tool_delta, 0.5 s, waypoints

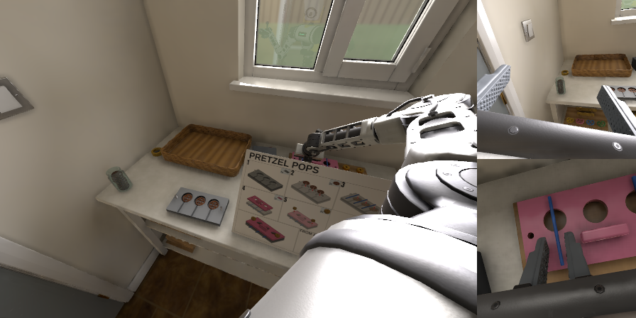R 317 515 576, 18 83 53, 95 0 -32, 21. L -518 151 -91, 6 7 100, 93 35 -8, 110. Base. Head -36 42. Camera 574, 0 67 74, 100 0 0

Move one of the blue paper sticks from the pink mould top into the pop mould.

R491500515 L500500500 B500500500
